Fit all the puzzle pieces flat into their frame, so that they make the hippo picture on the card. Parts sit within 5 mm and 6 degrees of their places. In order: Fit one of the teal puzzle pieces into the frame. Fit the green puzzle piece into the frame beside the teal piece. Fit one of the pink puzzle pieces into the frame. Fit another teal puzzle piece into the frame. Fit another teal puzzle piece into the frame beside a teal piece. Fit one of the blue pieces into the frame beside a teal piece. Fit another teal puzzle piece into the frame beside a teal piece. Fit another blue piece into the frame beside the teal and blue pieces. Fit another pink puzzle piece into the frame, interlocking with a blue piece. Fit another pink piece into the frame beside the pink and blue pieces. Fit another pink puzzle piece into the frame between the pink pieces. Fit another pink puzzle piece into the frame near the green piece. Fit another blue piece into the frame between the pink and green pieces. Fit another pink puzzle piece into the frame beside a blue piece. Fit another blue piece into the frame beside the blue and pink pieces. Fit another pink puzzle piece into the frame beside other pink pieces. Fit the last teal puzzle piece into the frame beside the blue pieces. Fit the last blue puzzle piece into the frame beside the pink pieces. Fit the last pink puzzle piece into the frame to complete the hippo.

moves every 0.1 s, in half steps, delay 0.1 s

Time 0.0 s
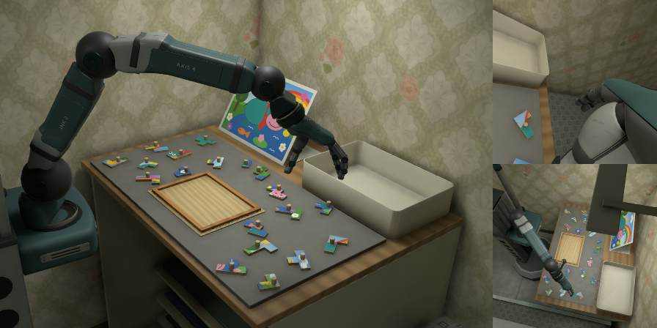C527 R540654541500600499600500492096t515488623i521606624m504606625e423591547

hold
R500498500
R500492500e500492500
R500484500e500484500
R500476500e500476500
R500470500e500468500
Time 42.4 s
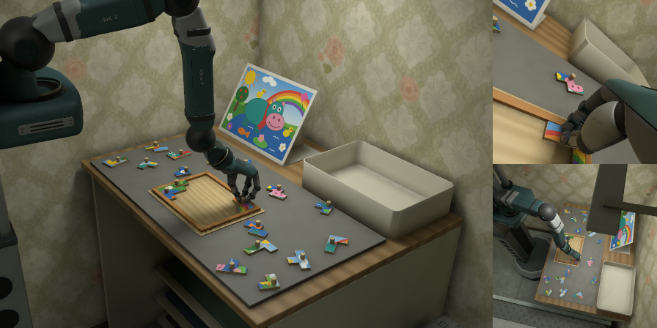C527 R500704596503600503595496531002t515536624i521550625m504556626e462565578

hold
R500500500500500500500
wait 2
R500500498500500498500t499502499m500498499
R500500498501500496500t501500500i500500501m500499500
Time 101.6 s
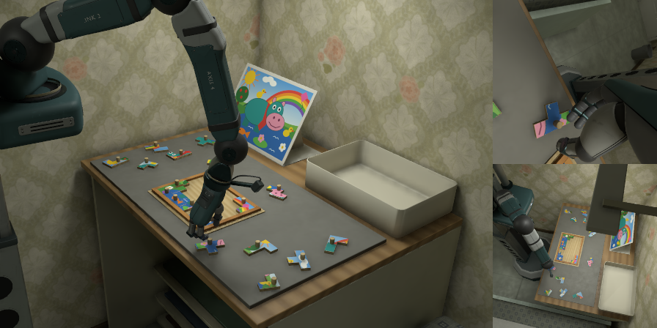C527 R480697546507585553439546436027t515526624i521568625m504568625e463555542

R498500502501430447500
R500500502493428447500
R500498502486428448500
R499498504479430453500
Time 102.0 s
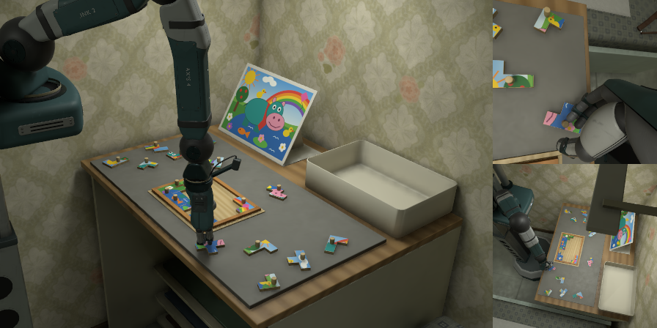C527 R480697547508580559501559420027t515526624i521568625m504568625e461551540

R499500506475430456500
R500500508467428460500
R500498508462426467500
R500498510458426475500
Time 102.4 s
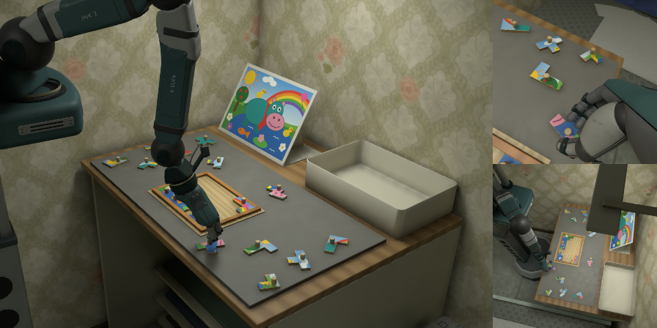C527 R480697547506588547561534428027t515526624i521568625m504568625e463554540

R501500513457428483500
R501502513455428489500
R501506513457432493500
R500516510464446496500
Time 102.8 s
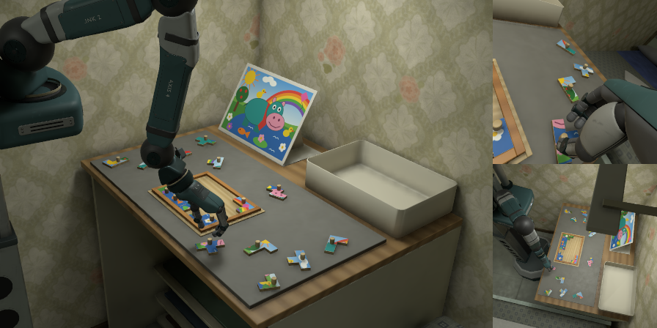C527 R480697548501598517594505468027t515526624i521568625m504568625e464557543

R500522508475462501500
R501516504487480501500
R500506502
hold
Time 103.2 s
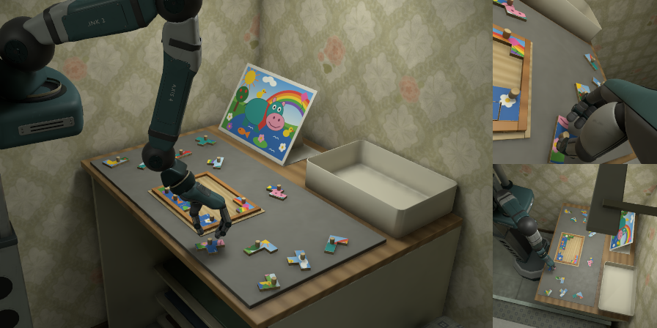C527 R480701548500600497600500497027t515526624i521568625m504568625e466561546

hold
R501504494500502500500t500506500i500496500m500495500
R504510489
R504516491t500506500i500496500
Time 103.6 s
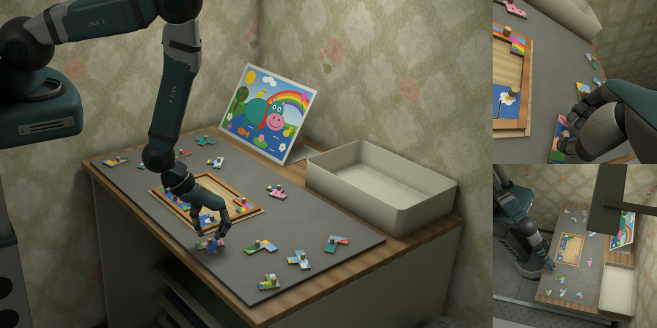C527 R480702547500600497600500496023t515528625i521566625m504566625e466561545

R501518496t500505500i500495500m500495500
R500514498500500500500t500504500m500495500
R500510498t500504500i500495500
Rt500505500i500495500m500495500
